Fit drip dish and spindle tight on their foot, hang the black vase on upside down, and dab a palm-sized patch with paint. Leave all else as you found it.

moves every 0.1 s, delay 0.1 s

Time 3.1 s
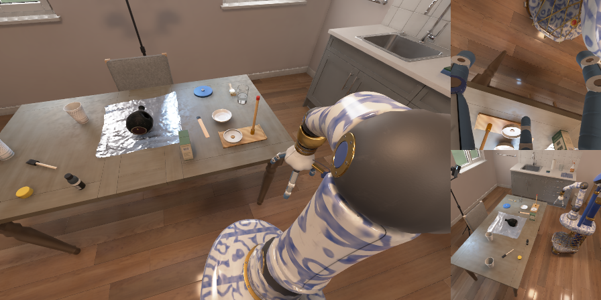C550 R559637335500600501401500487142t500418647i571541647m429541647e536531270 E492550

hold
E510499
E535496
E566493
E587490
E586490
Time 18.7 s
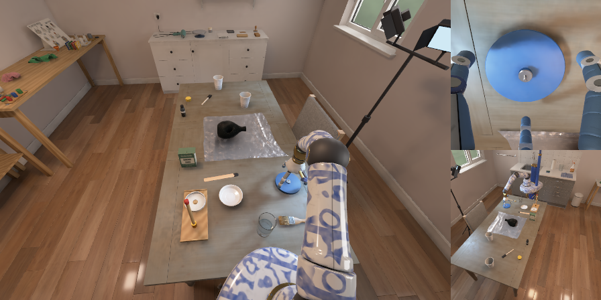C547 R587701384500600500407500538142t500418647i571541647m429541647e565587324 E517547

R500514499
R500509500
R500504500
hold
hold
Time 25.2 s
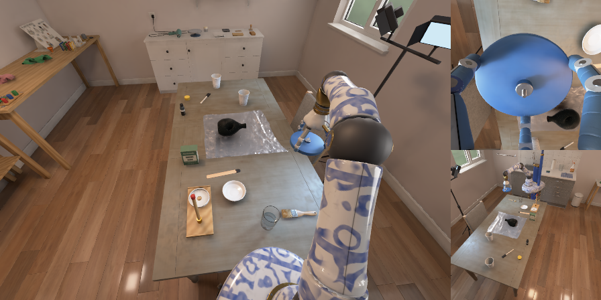C547 R587631383499600500408499538126t500427648i561534649m439535649e560558307 E517547

R499494499500500499500 B464523483
R499494498 B462525482
B459527481
B457528480
B455529479
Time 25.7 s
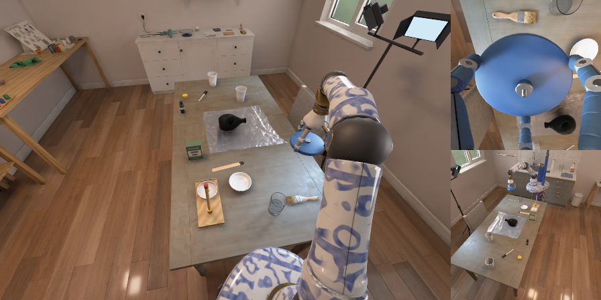C547 R587631383500600500407500538126t500427648i561534649m439535649e560558307 E517547

B454529479
B454530479
B453530479
B454530478
B455529479
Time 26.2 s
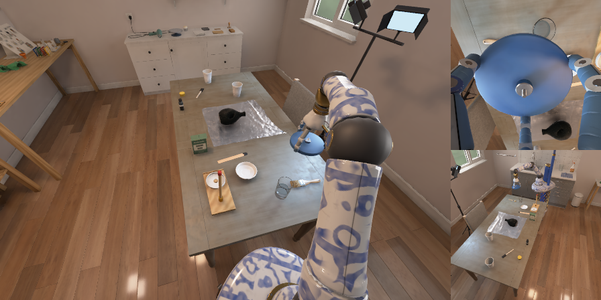C547 R587631383500600500407500538126t500427648i561534649m439535649e561558309 E517547

B457528480
B458527481
B460526481
B463524483
B466522484
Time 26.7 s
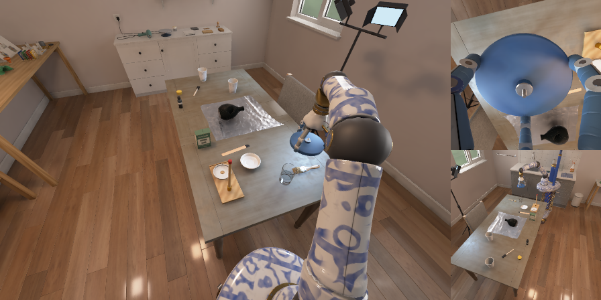C547 R587630383500600500407500538126t500427648i561534649m439535649e561558309 E517547

B470519486
B473517488
B477514490
B482511492
Ri465476499m535475499 B487508494
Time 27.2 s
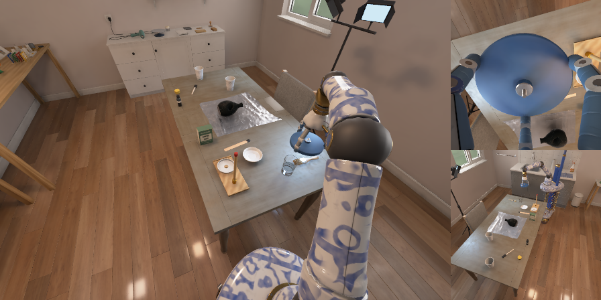C547 R587630383500600500407500538126t500427648i561534649m439535649e560558307 E517547

B491506496
hold
B499502499
B499504498
B498509496
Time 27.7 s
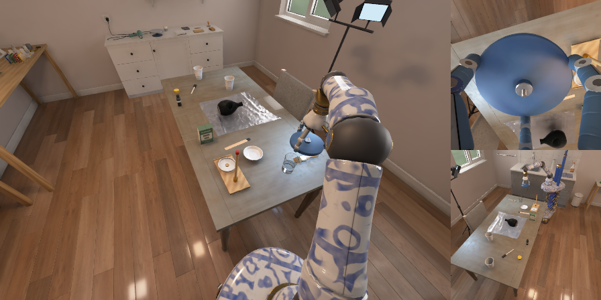C547 R587631383500600500408500538126t500427648i560534649m438534649e559558306 E517547

B497513495
B496517493
B494521491
B494525490
B493528489
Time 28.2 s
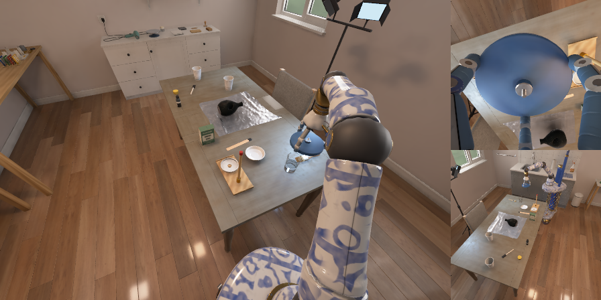C547 R587631383500600500408500538126t500427648i560534649m438534649e559558307 E517547

B492531488
B491534486
B491537485
B491540484
B490542483
